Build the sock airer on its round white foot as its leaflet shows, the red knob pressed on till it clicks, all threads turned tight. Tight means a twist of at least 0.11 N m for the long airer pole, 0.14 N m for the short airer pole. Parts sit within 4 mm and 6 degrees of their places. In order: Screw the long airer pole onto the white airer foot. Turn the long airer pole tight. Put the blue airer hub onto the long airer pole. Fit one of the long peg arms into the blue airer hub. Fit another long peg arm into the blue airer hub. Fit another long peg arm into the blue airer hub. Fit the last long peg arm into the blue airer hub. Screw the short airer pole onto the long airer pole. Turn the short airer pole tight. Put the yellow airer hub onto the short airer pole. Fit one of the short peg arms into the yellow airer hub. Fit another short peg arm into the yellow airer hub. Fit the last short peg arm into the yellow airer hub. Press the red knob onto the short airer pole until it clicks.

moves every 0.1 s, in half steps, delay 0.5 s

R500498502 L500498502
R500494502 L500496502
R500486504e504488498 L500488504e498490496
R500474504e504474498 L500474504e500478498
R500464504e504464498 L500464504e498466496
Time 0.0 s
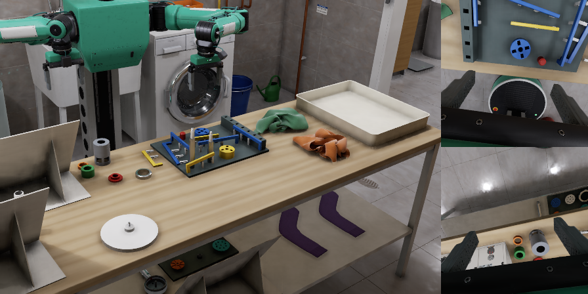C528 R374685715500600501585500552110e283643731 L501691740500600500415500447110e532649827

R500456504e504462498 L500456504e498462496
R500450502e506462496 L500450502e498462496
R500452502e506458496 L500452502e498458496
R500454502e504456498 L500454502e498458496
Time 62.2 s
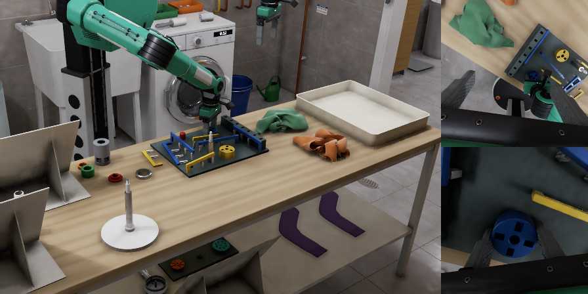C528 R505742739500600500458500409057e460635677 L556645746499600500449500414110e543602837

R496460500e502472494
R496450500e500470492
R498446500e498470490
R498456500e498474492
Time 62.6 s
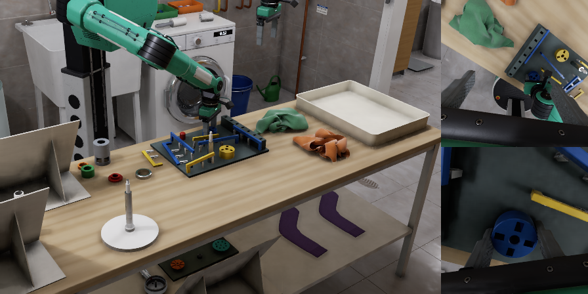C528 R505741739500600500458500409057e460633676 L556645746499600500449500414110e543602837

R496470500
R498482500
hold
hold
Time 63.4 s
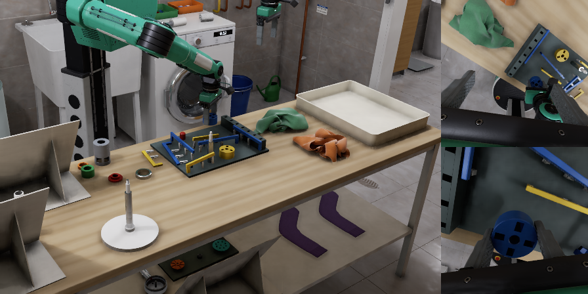C528 R505727739500600499458500409057e459624674 L556645746499600500449500414110e543602837

R464450409
R460452400500502502500e425458431
R458456396e419458435
R458458394e416466441
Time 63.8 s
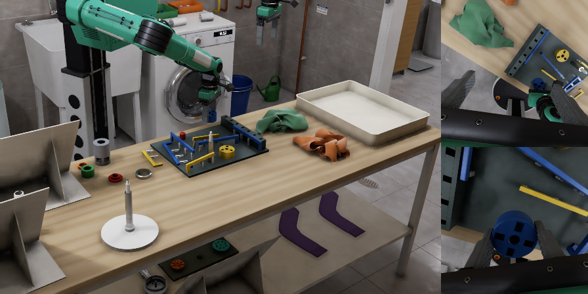C528 R504720733501600499458500409057e455619668 L556645747499600500449500414110e543602837

R458462394e410476446
R460464392e408478452
R458466392500502500500e406480458
R460466392
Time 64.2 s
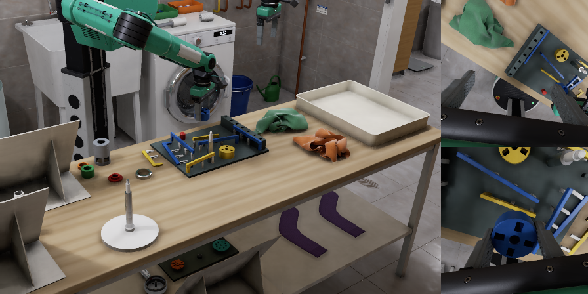C528 R495710711500600500457500410057e438609653 L556645746500600500449500414110e543602837

R458468392
R458470390498502502500
R460470390e421494483
R460472392e429494489
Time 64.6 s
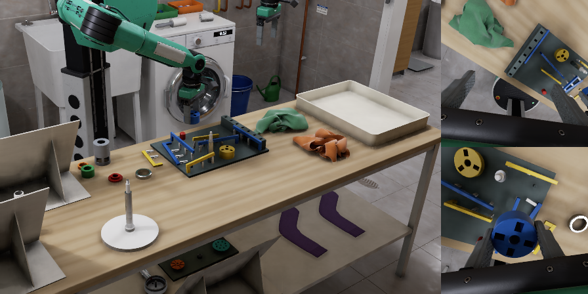C528 R485701684501600500456501410057e416603642 L556645746500600500449500414110e543602837

R460472392e430500491
R458472392500502500500e436504495
R458474392e448500498
R458476392498502500500
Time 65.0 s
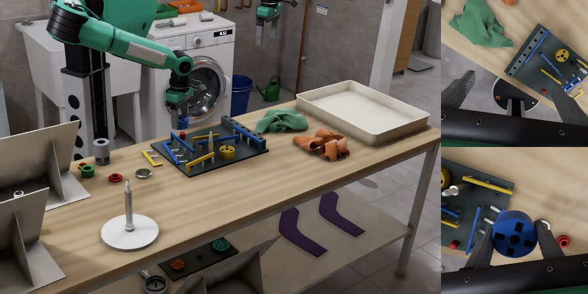C528 R476695659500600500456500410057e396602636 L556645746500600500449500414110e543602837

R460476392
R460478392
R460480390
R458482390
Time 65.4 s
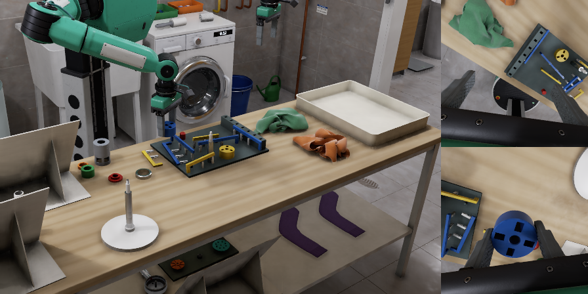C528 R468690637500600501455501411057e380602635 L556645746500600500449500414110e543603837

R458488392498502500500e500500500
R460494394
R466500409
R473510429
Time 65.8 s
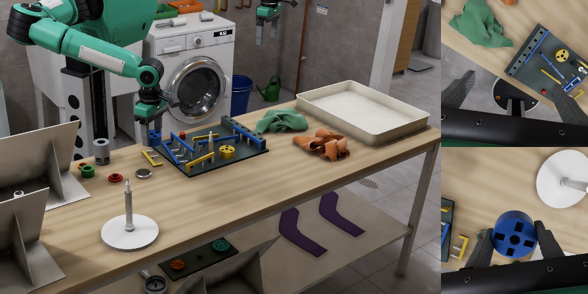C528 R457685609501600500454500411057e371604635 L556645746500600500449500414110e543603837

R484518453
R491520476
R496512494
hold
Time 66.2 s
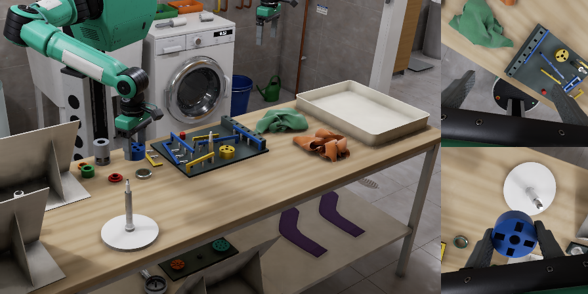C528 R449685589500600500454500411057e371605635 L556645746500600500449500414110e543602837

hold
hold
hold
hold
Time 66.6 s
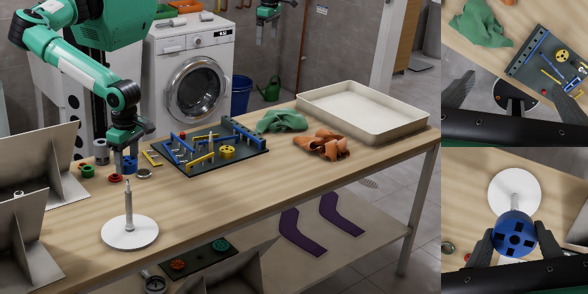C528 R447689581500600499454500411057e374607635 L556645746500600500449500414110e543602837

R500494504
R502494506
hold
hold
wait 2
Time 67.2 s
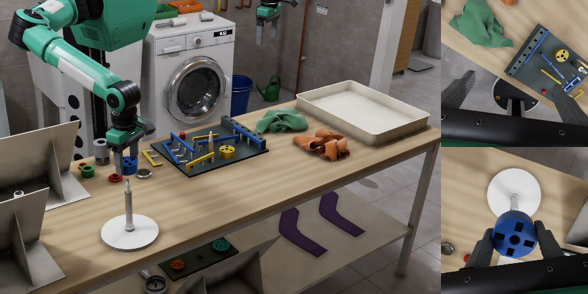C528 R447689581500600499454500411057e374607635 L556645746500600500449500414110e543602837

R498502504
R496506504
R496508502
R498506502
R500506504
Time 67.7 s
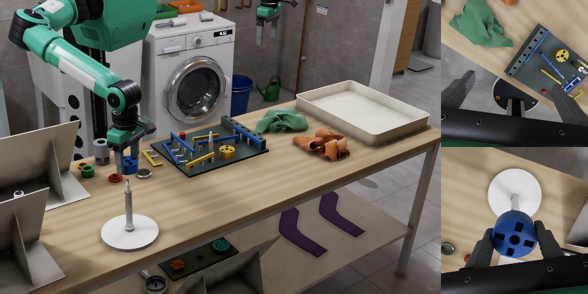C528 R447689581500600499454500411057e374607635 L556645746500600500449500414110e543602837

R498506504
R498506502
R498508502
R498508504
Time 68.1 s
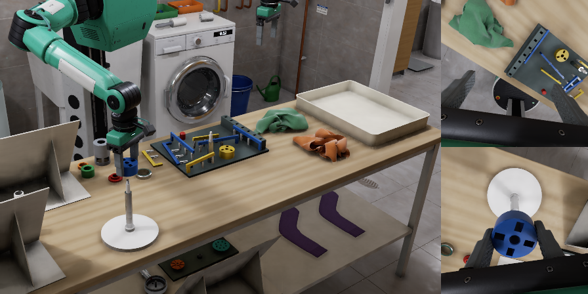C528 R447691581500600499454500411057e374608634 L556645746500600500449500414110e543602837

R498506504
R500506502
R500506502
R498506504
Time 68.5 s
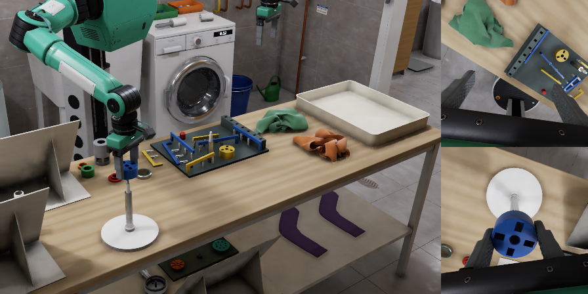C528 R447693581500600499454500411057e374609634 L556645746500600500449500414110e543602837

R498508504
R498508504
R500508502
R500506502
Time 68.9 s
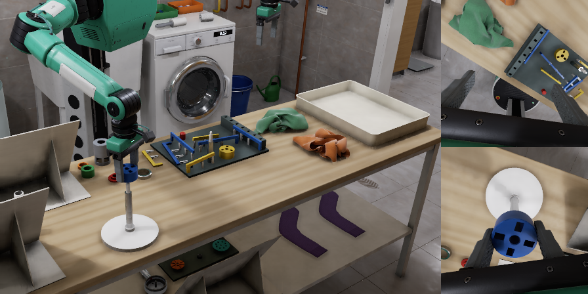C528 R447696581500600499454500411057e375610634 L556645746500600500449500414110e543602837

R498506504
R498506504
R498508504
R498508504
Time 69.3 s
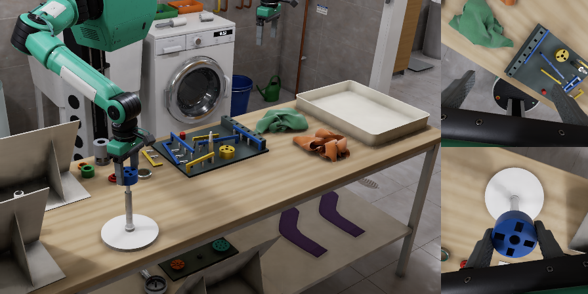C528 R447699581500600499454500411057e376611634 L556645746500600500449500414110e543602837

R498506504
R500506502
R500506502
R500506504
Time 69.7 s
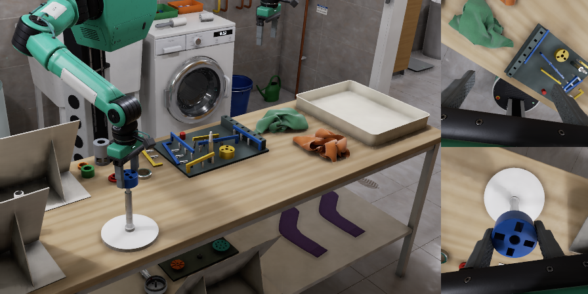C528 R447701581500600499454500411057e376612634 L556645746500600500449500414110e543602837

R498508504e516502499
R498508504e516502499
R500506502e516504499
R500506502
